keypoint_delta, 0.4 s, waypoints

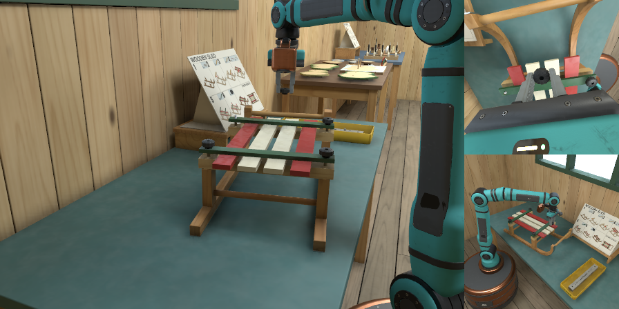R 168 220 1272, 0 100 1, 98 0 -18, 30. Camera 482, 0 33 95, 100 0 0

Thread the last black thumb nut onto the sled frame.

R376503460511499476487499523
